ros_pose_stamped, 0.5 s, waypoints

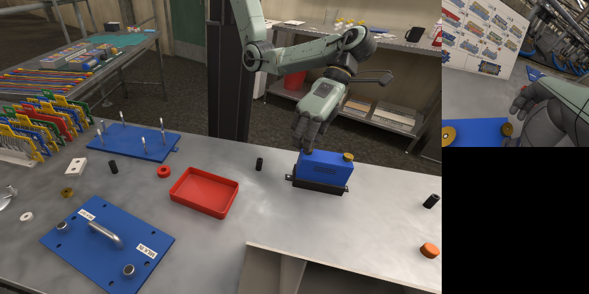R 537 337 152, 0 0 -100, 79 -62 0, 44, tips 20 24 148, 31 88 150, 8 87 149, -13 48 80. Camera 1079 192 518, -77 -16 -62, -21 98 2
pose: {position: {x: 0.5374, y: 0.3366, z: 0.1521}, orientation: {x: -0.899, y: -0.438, z: -0.002, w: 0.001}}
gripper: {position: 0.0439}
thumb: {thumb_x: 0.0196, thumb_y: 0.0244, thumb_z: 0.1483}
index: {index_x: 0.0309, index_y: 0.0875, index_z: 0.1495}
middle: {middle_x: 0.0080, middle_y: 0.0874, middle_z: 0.1493}
ring: {ring_x: -0.0132, ring_y: 0.0484, ring_z: 0.0798}

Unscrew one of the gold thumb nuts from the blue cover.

pose: {position: {x: 0.5372, y: 0.3364, z: 0.1347}, orientation: {x: -0.901, y: -0.433, z: -0.001, w: 0.001}}
gripper: {position: 0.0367}
thumb: {thumb_x: 0.0196, thumb_y: 0.0284, thumb_z: 0.1483}
index: {index_x: 0.0309, index_y: 0.0835, index_z: 0.1495}
middle: {middle_x: 0.0080, middle_y: 0.0834, middle_z: 0.1493}
ring: {ring_x: -0.0132, ring_y: 0.0483, ring_z: 0.0791}
